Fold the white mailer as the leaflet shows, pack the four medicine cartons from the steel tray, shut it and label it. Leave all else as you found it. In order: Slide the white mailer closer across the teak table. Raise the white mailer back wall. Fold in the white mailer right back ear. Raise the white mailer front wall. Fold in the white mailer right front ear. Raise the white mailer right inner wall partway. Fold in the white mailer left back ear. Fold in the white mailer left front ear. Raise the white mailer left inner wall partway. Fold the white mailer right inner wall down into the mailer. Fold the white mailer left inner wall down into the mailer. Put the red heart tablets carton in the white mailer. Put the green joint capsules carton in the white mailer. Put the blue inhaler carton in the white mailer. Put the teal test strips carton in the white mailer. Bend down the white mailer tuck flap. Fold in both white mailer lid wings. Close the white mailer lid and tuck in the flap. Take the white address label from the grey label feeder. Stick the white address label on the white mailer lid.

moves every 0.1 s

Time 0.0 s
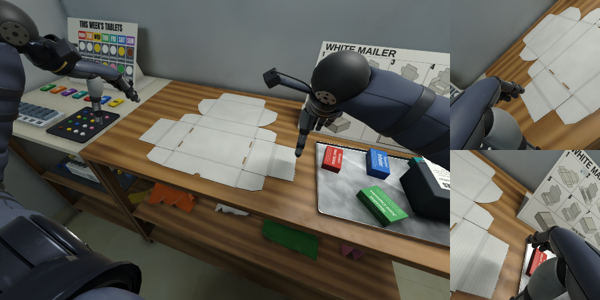C544 R549577344500600500545500589096t515488623i521606624m504606625r487607622l472604602e601551276 L430565358500600500454500411096t515512623i521394624m504394625r487393622l472396602e382575298 E527544

hold
R500498500 L500498500
R500494500e500494500 L500494500e500494500
R500489500e500489500 L500489500e500489500
R500484499e500484500 L500484499e500484500
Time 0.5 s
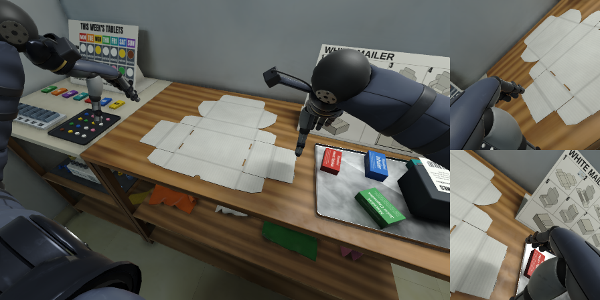C544 R549577344500600500545500589096t515488623i521606624m504606625r487607622l472604602e601551276 L430565358500600500454500411096t515512623i521394624m504394625r487393622l472396602e382576298 E527544

R500479499e500481500 L500479499e500480501
R500476500e500478500 L500476500e500477501
R500476500e500477500 L500476500e500476501
R500478500e500478500 L500478500e500478500
R500478500e500478500 L500478500e500478500
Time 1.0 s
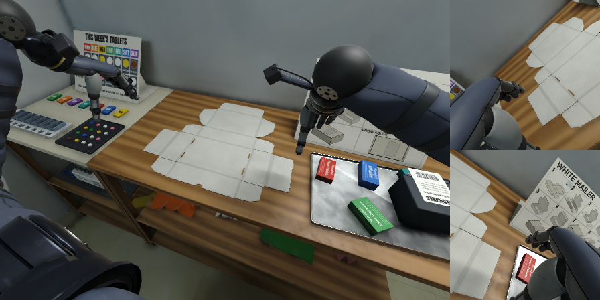C544 R549576344500600500545500589096t515488623i521606624m504606625r487607622l472604602e601551276 L430563358500600500454500411096t515512623i521394624m504394625r487393622l472396602e382575299 E527544

R500478500e500479500 L500478500e500478500
R500479499e500479500 L500479499e500479500
R500481499e500480500 L500481499e500481500
R500482500e500482500 L501482500e500482500
R500481500e500481500 L501480500e500480500
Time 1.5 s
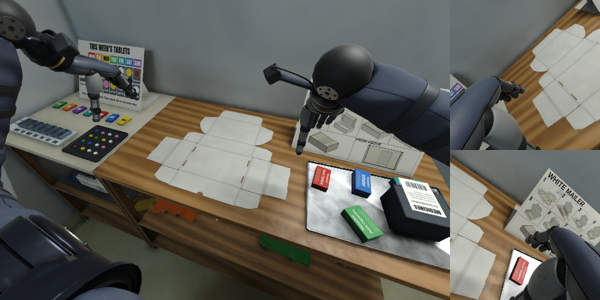C544 R549576344500600500545500589096t515488623i521606624m504606625r487607622l472604602e601551276 L430563358500600500454500411096t515512623i521394624m504394625r487393622l472396602e382575299 E527544

R500479500e500479500 L500479500e500479500
R501479500e500479500 L500479500e500480500
R500480500e500480500 L500480500e500480500
R500481500e500481500 L500481500e500481499
R500479500e500480500 L500480500e500480500
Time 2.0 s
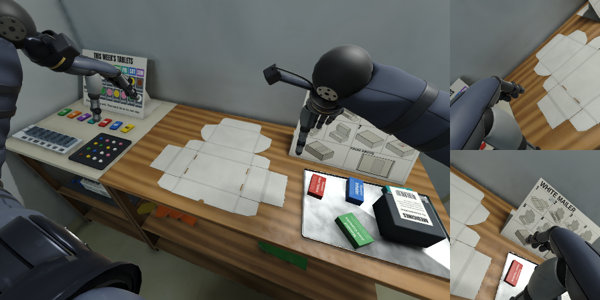C544 R549576344500600500545500589096t515488623i521606624m504606625r487607622l472604602e601551276 L430563358500600500454500411096t515512623i521394624m504394625r487393622l472396602e382575299 E527544

R500480499e500480500 L500481499e500481500
R500482499e500481500 L500481499e500482500
R500482500e500482500 L500481500e500481500
R501483500e500483500 L500483500e500482499
R500487500e501485500 L500487500e501487498
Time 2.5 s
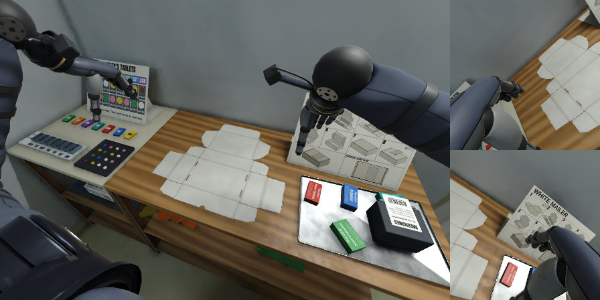C544 R549576344500600500546500589096t515488623i521606624m504606625r487607622l472604602e601551276 L430564358500600500454500411096t515512623i521394624m504394625r487393622l472396602e381575299 E527544

R500493500e500489500 L500492500
Re500497500
hold
hold
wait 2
B500500499
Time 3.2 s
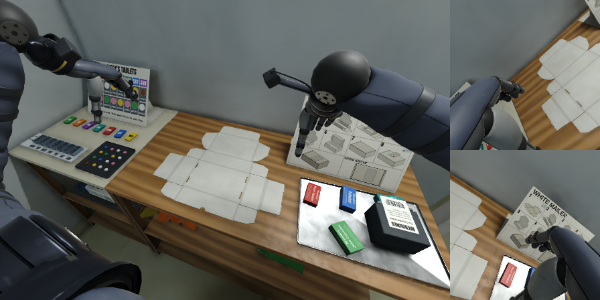C544 R549577344500600500545500589096t515488623i521606624m504606625r487607622l472604602e601551276 L430565358500600500454500411096t515512623i521394624m504394625r487393622l472396602e382575298 E527544

B500500494
B500500486
L501500500 B500500477
R502499499 L502500500 B500500469
B500500462
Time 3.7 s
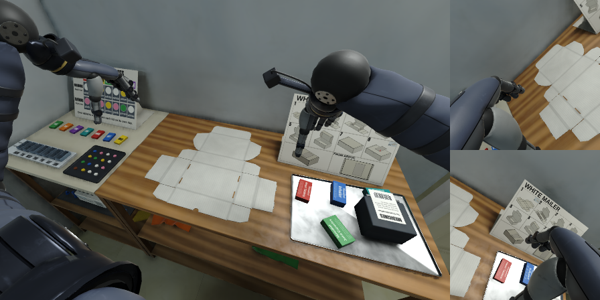C544 R549577344500600500545500589096t515488623i521606624m504606625r487607622l472604602e601551276 L430565358500600500454500411096t515512623i521394624m504394625r487393622l472396602e382575298 E527544

L502499499 B500500456
B500500450
R501500499 L501500500 B500500444
B500500438
L501499500 B500500433
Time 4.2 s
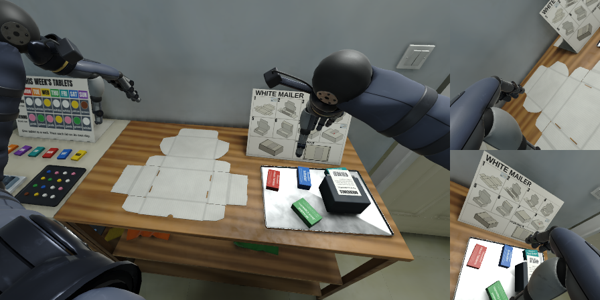C544 R549577344500600500545500589096t515488623i521606624m504606625r487607622l472604602e603551273 L431565358500600500454500411096t515512623i521394624m504394625r487393622l472396602e384575301 E527544

B500500429
B500500426
B500500423
B500500420
R501500500 B500500418
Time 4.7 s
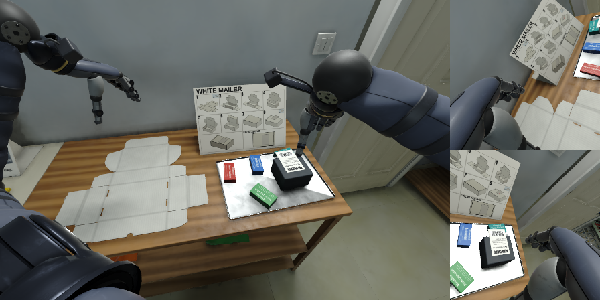C544 R549577344500600500545500589096t515488623i521606624m504606625r487607622l472604602e602551276 L431565358500600500454500411096t515512623i521394624m504394625r487393622l472396602e382575298 E527544

B500500418
B500500418
R500499499 B500500419
B500500420
B500500422
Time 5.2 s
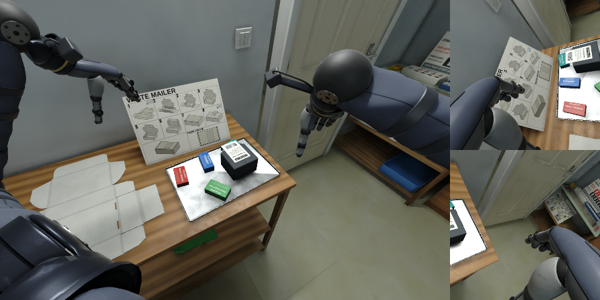C544 R549577344500600500545500589096t515488623i521606624m504606625r487607622l472604602e602551276 L431565358500600500454500411096t515512623i521394624m504394625r487393622l472396602e382575298 E527544

B500500426
B500500430
B500500434
B500500439
B500500444
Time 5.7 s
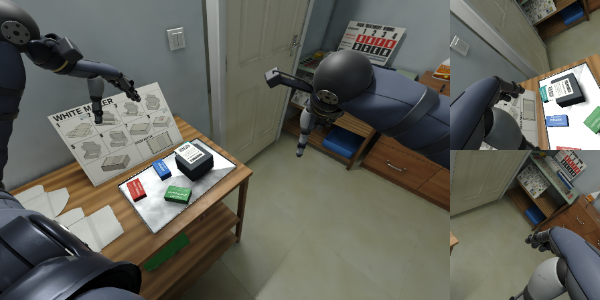C544 R549577344500600500545500589096t515488623i521606624m504606625r487607622l472604602e601551276 L431565358500600500454500411096t515512623i521394624m504394625r487393622l472396602e382575298 E527544

R499500500 B500500450
B500500457
B500500465
L499500499 B500500472
B500500479
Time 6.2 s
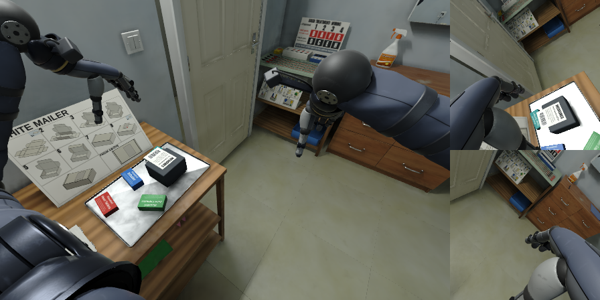C544 R549577344500600500545500589096t515488623i521606624m504606625r487607622l472604602e601551276 L430565358500600500454500411096t515512623i521394624m504394625r487393622l472396602e381575299 E527544

B500500487
R498500500 L498500500 B499500494
B494500499
L499500499 B482500501
R499498498 B468500501
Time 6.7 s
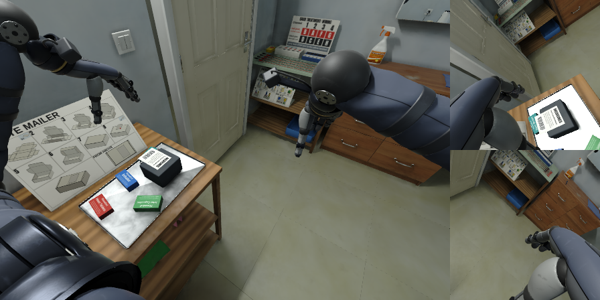C544 R549578343500600499545501589096t515488623i521606624m504606625r487607622l472604602e600551274 L430565358500600500454499411096t515512623i521394624m504394625r487393622l472396602e381575297 E527544

B456500501
B448500501
B443500500
B440500500
B442500500
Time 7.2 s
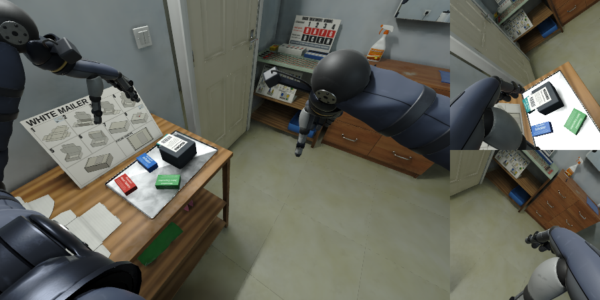C544 R549577344500600500545500589096t515488623i521606624m504606625r487607622l472604602e601551276 L430565358500600500454500411096t515512623i521394624m504394625r487393622l472396602e382575299 E527544

B447500501
B456500501
B467500500
B480500500
hold
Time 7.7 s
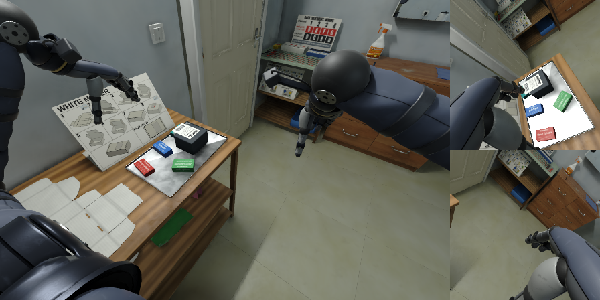C543 R549577344500600500545499589096t515488623i521606624m504606625r487607622l472604602e602551277 L430565358500600501454501411096t515512623i521394624m504394625r487393622l472396602e382576300 E527544

B499500505
B501500512
B500500520
L497499498 B500500528
B500500535
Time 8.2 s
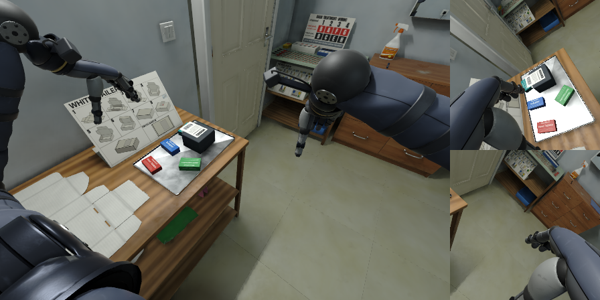C544 R549577344500600500545500589096t515488623i521606624m504606625r487607622l472604602e601551276 L430565358500600500454500411096t515512623i521394624m504394625r487393622l472396602e382575299 E527544

R499500500 B500500541
B500500547
R499500500 L500500499 B500500553
B500500559
B500500564
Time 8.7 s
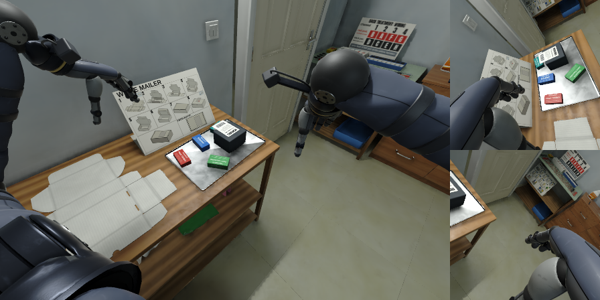C544 R548577344500600500545500589096t515488623i521606624m504606625r487607622l472604602e601551276 L430565358500600500454500411096t515512623i521394624m504394625r487393622l472396602e382576298 E527544

B500500569
R500500501 L499500500 B500500573
B500500576
B500500578
B500500580
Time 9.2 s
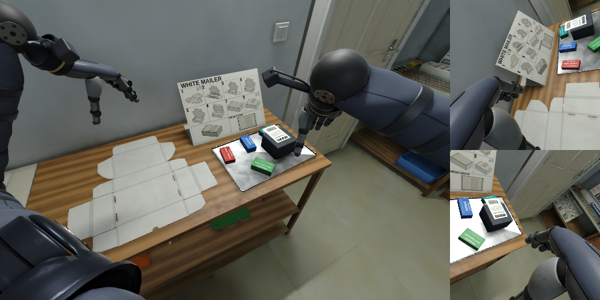C544 R548577344500600500545500589096t515488623i521606624m504606625r487607622l472604602e599551279 L430565358500600500454500411096t515512623i521394624m504394625r487393622l472396602e379576295 E527544

B500500582
B500500583
B500500583
B500500582
B500500580
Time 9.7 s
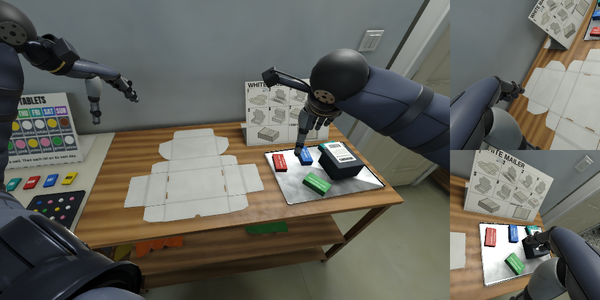C544 R548577344500600500545500589096t515488623i521606624m504606625r487607622l472604602e601551276 L430565358500600500454500411096t515512623i521394624m504394625r487393622l472396602e382576298 E527544

B500500578
B500500575
B500500572
B500500568
B500500563
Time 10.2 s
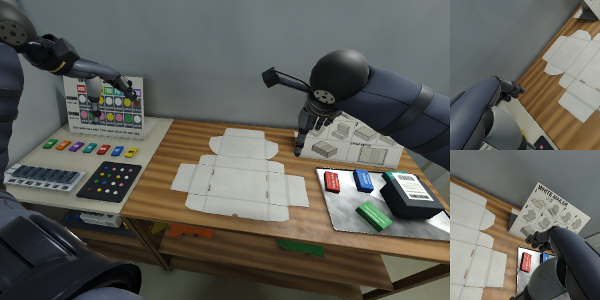C544 R548577344500600500545500589096t515488623i521606624m504606625r487607622l472604602e601551276 L430565358500600500454500411096t515512623i521394624m504394625r487393622l472396602e382576298 E527544

B500500557
R501500499 B500500552
L502499500 B500500546
R501500499 B500500539
B500500532
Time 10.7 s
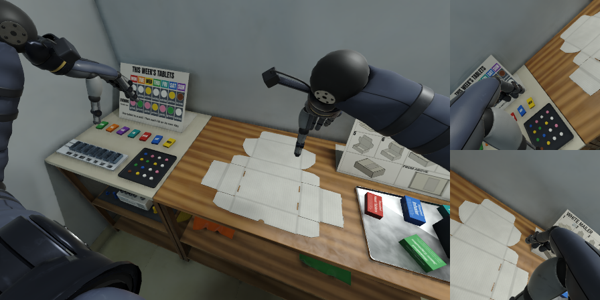C544 R549577344500600500545500589096t515488623i521606624m504606625r487607622l472604602e601551276 L430565358500600500454500411096t515512623i521394624m504394625r487393622l472396602e382575298 E527544

B500500525
L501500500 B500500518
R502500499 L502500500 B500500511
hold
hold
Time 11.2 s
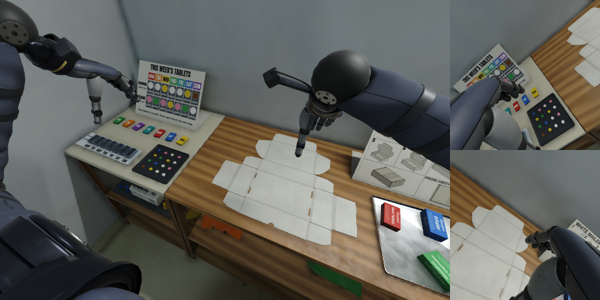C544 R549577344500600500545500589096t515488623i521606624m504606625r487607622l472604602e601551276 L430565358500600500454500411096t515512623i521394624m504394625r487393622l472396602e382575298 E527544

B500500500
E488502
E462506
E428511
E399515
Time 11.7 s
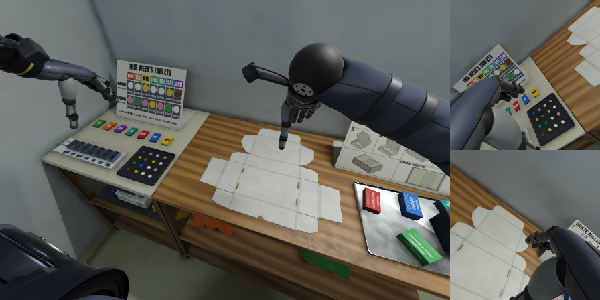C545 R533577350500600500533500594096t515488623i521606624m504606625r487607622l472604602e594550289 L414564348500600500467500406096t515512623i521394624m504394625r487393622l472396602e374575282 E520545

E384517
E386517
E407514
E440509
hold
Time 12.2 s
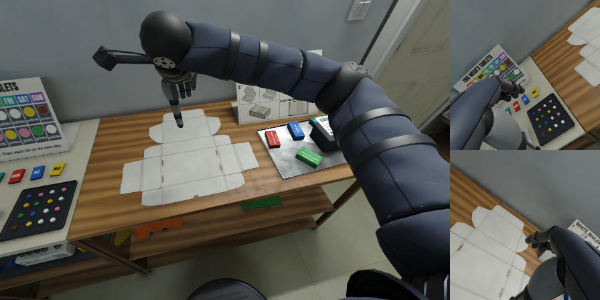C549 R467575351500600500479500598096t515488623i521606624m504606625r487607622l472604602e550549331 L365563287500600500521500402096t515512623i521394624m504394625r487393622l472396602e365573210 E488550

hold
hold
hold
hold
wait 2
B497500507
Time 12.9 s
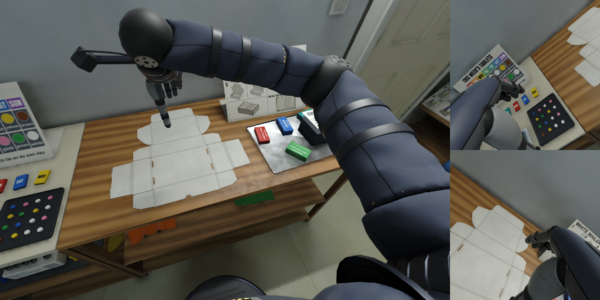C550 R462575349500600500475500597096t515488623i521606624m504606625r487607622l472604602e546549333 L363563281500600500525500403096t515512623i521394624m504394625r487393622l472396602e366573205 E486550

B494500518
B492500523
B495500515
hold
hold
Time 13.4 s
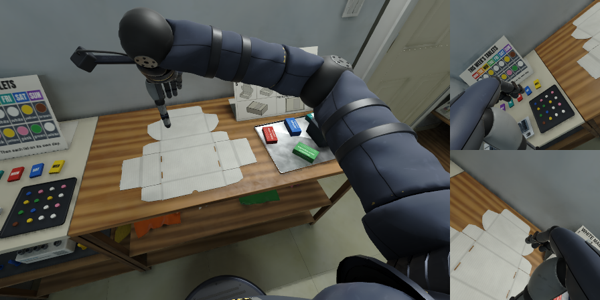C550 R462575349500600500475500597096t515488623i521606624m504606625r487607622l472604602e546549334 L363563282500600500525500403096t515512623i521394624m504394625r487393622l472396602e367573206 E486550

hold
hold
hold
hold
hold
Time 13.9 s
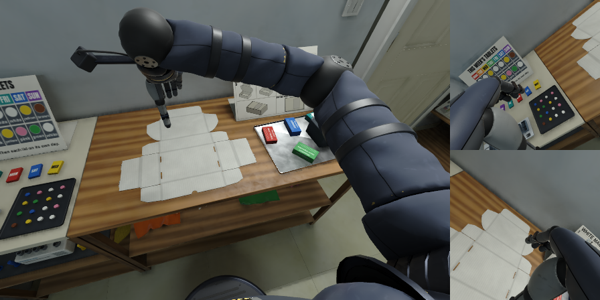C550 R462575349500600500475500597096t515488623i521606624m504606625r487607622l472604602e546549334 L363563282500600500525500403096t515512623i521394624m504394625r487393622l472396602e367573205 E486550

hold
hold
hold
hold
R498501499499501502500
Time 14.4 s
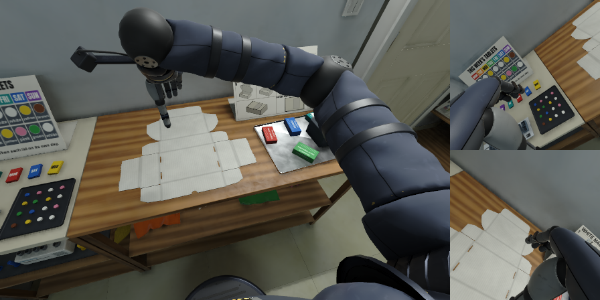C550 R462575349500600500475500597096t515488623i521606624m504606625r487607622l472604602e546549333 L363563282500600500525500403096t515512623i521394624m504394625r487393622l472396602e366573205 E486550

R496504499497501504500e501501500
R495506499495502506500e503503500
R493507499493503509500e505503501
R490508498491504511500e507504500
R489510496489505513500e507506501
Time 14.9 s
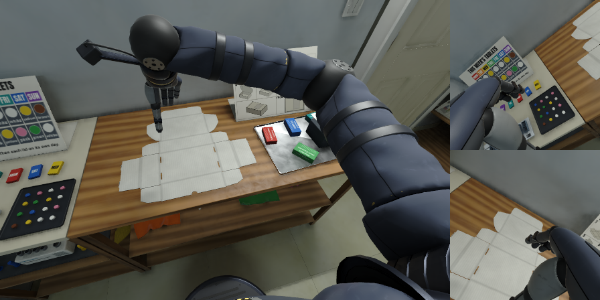C550 R457579348484598487480509598096t515488623i521606624m504606625r487607622l472604602e548550333 L363563282500600500525500403096t515512623i521394624m504394625r487393622l472396602e366573205 E486550

R487512495487506515500e509507501
R485508496484508517500e510504501
R485508496481510519500e511508500
R484506496479512521500e512510500
R484504497477514522500e513511499
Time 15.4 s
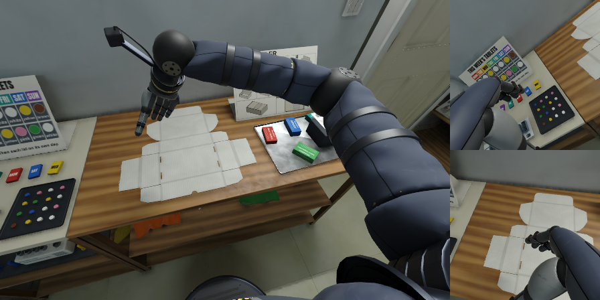C550 R448583344452580465489534593096t515488623i521606624m504606625r487607622l472604602e553554333 L363563282500600500525500403096t515512623i521394624m504394625r487393622l472396602e366573205 E486550

R485501499474516523500e515511499
R485496500470518524500e515509499
R483489498466518526500e511511499
R477475490462516528500e508512498
R475463483457513530500e503514498
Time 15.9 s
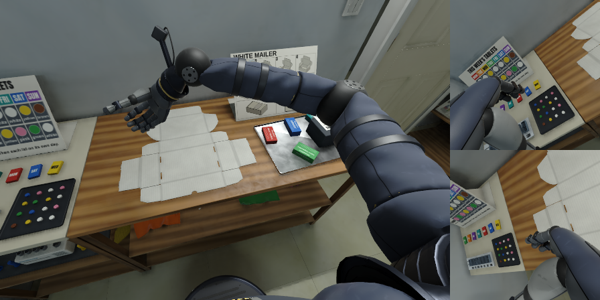C550 R434573341411512456484582554096t515488623i521606624m504606625r487607622l472604602e559560333 L363563281500600500525500403096t515512623i521394624m504394625r487393622l472396602e366574205 E486550

R476453484452512531500e501514498
R482448492448513531500e499515498
R489449504444513530500e498514498
R496453516441512528500e496514498
R503461527439512527500e497516497
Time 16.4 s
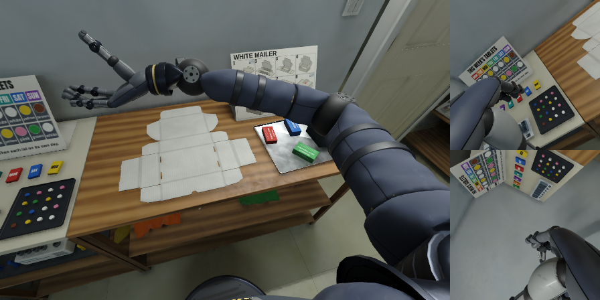C550 R428543345421440511439574472096t515488623i521606624m504606625r487607622l472604602e558567332 L363563281500600500525500403096t515512623i521394624m504394625r487393622l472396602e366573205 E486550

R509473536438512526500
R514487543437512525500
R517502546437512524500
R517513543438512523500
R512519534442510521500
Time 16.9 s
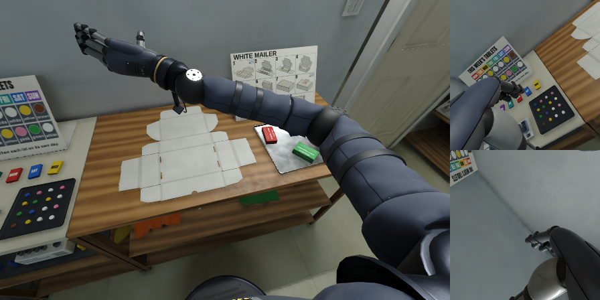C550 R437544372456476587414483452096t515488623i521606624m504606625r487607622l472604602e557574330 L363563281500600500525500403096t515512623i521394624m504394625r487393622l472396602e366573205 E486550

R506520523447507518500
R502522514451505515500
R499525506453505513500
R499529500454505511500
R504536499454507509500e493503499
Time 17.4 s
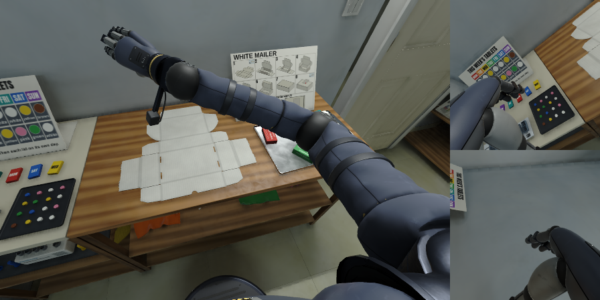C550 R438561377463549579422437503096t515488623i521606624m504606625r487607622l472604602e551577329 L363563282500600500525500403096t515512623i521394624m504394625r487393622l472396602e367573205 E486550

R517545505455513505500e502500500
R534550513459519501500e510500500
R544549514464522498500e515500500
R546545509469522497500e514500500
R544540503472521496500e514501499
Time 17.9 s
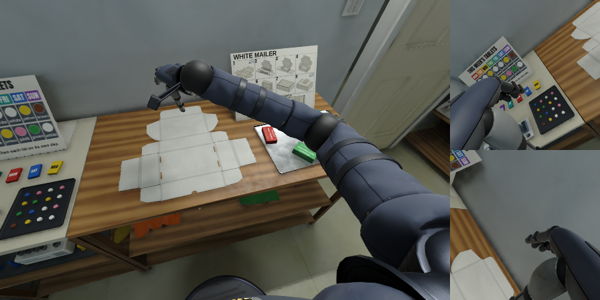C550 R459589380485592537438462568096t515488623i521606624m504606625r487607622l472604602e556578329 L363563281500600500525500403096t515512623i521394624m504394625r487393622l472396602e366573205 E486550

R541535498475519495500e513501499
R538529495478518495500e511500499
R535525494480517495500e510500499
R531520493483515496500e509499499
R527516492486513496500e508500499
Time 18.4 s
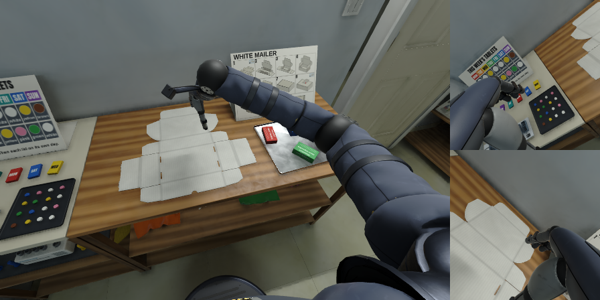C550 R479604376499600502463497593096t515488623i521606624m504606625r487607622l472604602e563578328 L363563281500600500525500403096t515512623i521394624m504394625r487393622l472396602e366573205 E486550

R522512492489510496500e506500499
R518510494491508496500e505500499
R513507495493506497500e503499500
R509504496495504498500
R504501498498502499500
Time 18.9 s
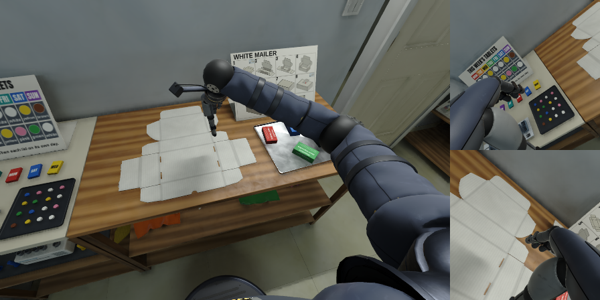C550 R487608372503599488475512596096t515488623i521606624m504606625r487607622l472604602e566578328 L363563281500600500525500403096t515512623i521394624m504394625r487393622l472396602e366573205 E486550

R501500500
R500500500500500500500
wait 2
R503504502 L503512505t500498500i500501500m500501500r500502500l500501501
R505507504r500497500l500498501 L506526511t500492502i500504501m500502500
R507510506t500507502i500497501m500498500 L509534517499500500500t500495501i500503501m500503500
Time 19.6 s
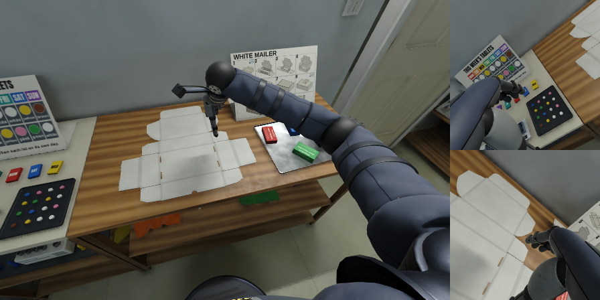C550 R488610373503599488475512596096t515488623i521606624m504606625r488605622l472603603e567579328 L365570285500600500525500403096t515508624i521397625m504395625r487395622l472397603e367576205 E486550

R508512508t500503501m500497500r500497500 L511538521t500499501i500502501m500504500r500503500l500502501
R510514509t500506502i500497501r500498500l500499501 L512542524499500500500
R511514509t500515503i500491502m500494500r500497500l500498501 L513544525
R511514509t500502500i500498500m500499500 L514544527500500499500
R511515509t500508501i500495501m500497500r500496500l500497502 L515543528500500499500t500498500i500502500m500502500r500502500e496490502
